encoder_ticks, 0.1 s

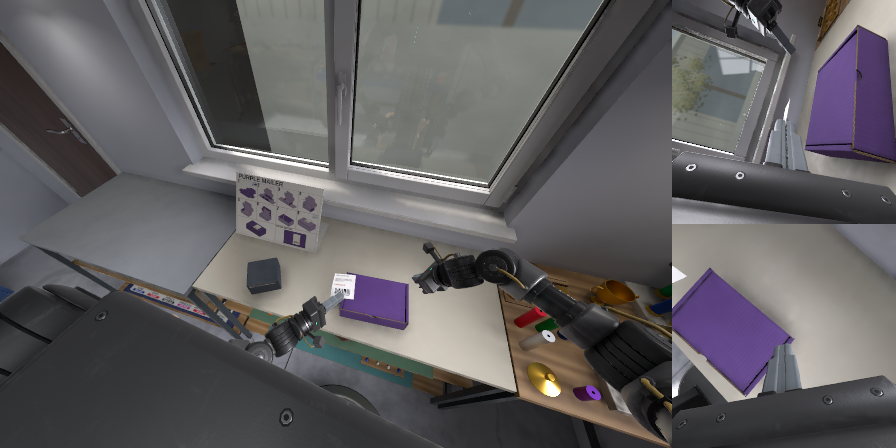R joints 55 25 -76 85 -54 -28 66, 566 -91 176, 28 35 -89, 87 -48 8, 0. L joints 0 33 -67 94 38 12 -57, 414 130 165, 85 -52 -4, -10 -8 -99, 0. Torso joints 929. Base. Camera 124 29 863, 62 24 -75, 36 -93 0
2671,2337,1187,3015,1437,1725,2802,0,2043,2428,1283,3120,2485,2182,1397,0,929,0,0,2048

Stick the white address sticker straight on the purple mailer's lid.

2695,2295,1182,2942,1378,1780,2800,0,2090,2355,1258,3077,2441,2148,1362,0,928,0,0,2048
